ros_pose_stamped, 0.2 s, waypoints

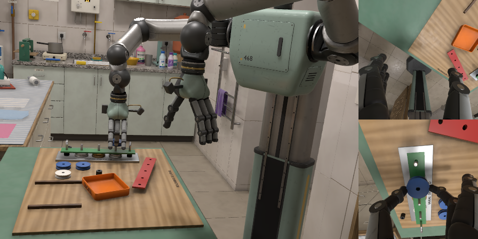R 417 -404 85, 0 -1 -100, 56 83 0, 44, tips 0 -32 145, 23 93 137, 0 30 146, -23 93 137. L 542 63 263, 0 0 -100, 0 -100 0, 126, tips 0 76 145, 23 -74 147, 0 -74 147, -23 -74 147. Base. Camera 1247 709 527, -70 -67 -24, -71 70 9
right_pose: {position: {x: 0.4170, y: -0.4039, z: 0.0846}, orientation: {x: 0.294, y: 0.956, z: -0.002, w: 0.003}}
right_gripper: {position: 0.0438}
right_thumb: {thumb_x: 0.0000, thumb_y: -0.0319, thumb_z: 0.1447}
right_index: {index_x: 0.0230, index_y: 0.0927, index_z: 0.1372}
right_middle: {middle_x: 0.0000, middle_y: 0.0296, middle_z: 0.1461}
right_ring: {ring_x: -0.0230, ring_y: 0.0933, ring_z: 0.1366}
left_pose: {position: {x: 0.5415, y: 0.0628, z: 0.2626}, orientation: {x: -1.000, y: 0.000, z: 0.001, w: 0.001}}
left_gripper: {position: 0.1261}
left_thumb: {thumb_x: 0.0000, thumb_y: 0.0757, thumb_z: 0.1449}
left_index: {index_x: 0.0230, index_y: -0.0741, index_z: 0.1465}
left_middle: {middle_x: 0.0000, middle_y: -0.0741, middle_z: 0.1465}
left_ring: {ring_x: -0.0230, ring_y: -0.0741, ring_z: 0.1465}
base: {forward: 0.0000, left: 0.0000, turn_left: 0.000}

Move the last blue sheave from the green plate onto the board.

right_pose: {position: {x: 0.4300, y: -0.3804, z: 0.0906}, orientation: {x: 0.268, y: 0.963, z: -0.002, w: 0.002}}
right_gripper: {position: 0.0292}
right_thumb: {thumb_x: 0.0000, thumb_y: -0.0184, thumb_z: 0.1416}
right_index: {index_x: 0.0230, index_y: 0.0856, index_z: 0.1412}
right_middle: {middle_x: 0.0000, middle_y: 0.0092, middle_z: 0.1405}
right_ring: {ring_x: -0.0230, ring_y: 0.0863, ring_z: 0.1406}
left_pose: {position: {x: 0.5412, y: 0.0627, z: 0.2627}, orientation: {x: -1.000, y: 0.000, z: 0.001, w: 0.001}}
